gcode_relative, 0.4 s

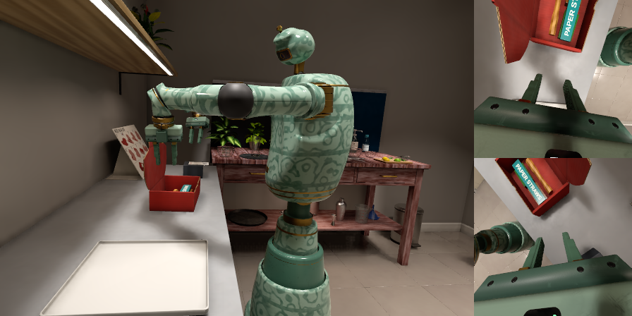R 478 -254 227, 7 39 -92, 91 -40 -10, 37. L 525 198 208, -3 -16 -99, -100 1 3, 43. Base. Camera 335 1101 384, -5 -98 -17, -100 4 5

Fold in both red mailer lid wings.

T1 G91 G1 X86.1 Y26.3 Z-17.0 A4.4 B-5.5 C19.1 S37.3
T2 G91 G1 X58.8 Y9.4 Z-10.8 A-1.0 B0.1 C0.0 S43.1
